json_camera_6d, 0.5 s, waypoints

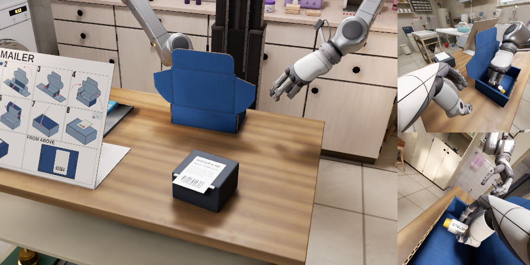R 77 -74 1239, 16 88 46, 94 0 -33, 25, tips 15 29 135, 26 71 136, 7 71 135, -11 47 60. L 235 -115 1124, -35 55 76, 73 -35 59, 42, tips 14 -22 134, 25 -80 135, 7 -79 135, -10 -44 72. Base. Camera 1410, 1 -86 -51
{"right": {"position": [0.077, -0.074, 1.239], "rotation": [0.288, -0.484, 0.826, 0.944, -0.003, -0.331], "gripper": 0.025, "thumb": [0.015, 0.029, 0.135], "index": [0.026, 0.071, 0.136], "middle": [0.007, 0.071, 0.135], "ring": [-0.011, 0.047, 0.060]}, "left": {"position": [0.235, -0.115, 1.124], "rotation": [-0.591, -0.757, 0.280, 0.727, -0.348, 0.592], "gripper": 0.042, "thumb": [0.014, -0.022, 0.134], "index": [0.025, -0.080, 0.135], "middle": [0.007, -0.079, 0.135], "ring": [-0.010, -0.044, 0.072]}, "base": [0.000, 0.000, 0.000]}

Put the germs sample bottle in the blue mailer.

{"right": {"position": [-0.005, -0.144, 1.229], "rotation": [0.491, -0.459, 0.740, 0.859, 0.114, -0.500], "gripper": 0.042, "thumb": [0.014, 0.021, 0.135], "index": [0.026, 0.079, 0.136], "middle": [0.007, 0.079, 0.135], "ring": [-0.011, 0.045, 0.068]}, "left": {"position": [0.235, -0.115, 1.124], "rotation": [-0.591, -0.756, 0.280, 0.727, -0.349, 0.592], "gripper": 0.042, "thumb": [0.014, -0.022, 0.134], "index": [0.025, -0.080, 0.135], "middle": [0.007, -0.079, 0.135], "ring": [-0.010, -0.044, 0.072]}, "base": [0.000, 0.000, 0.000]}
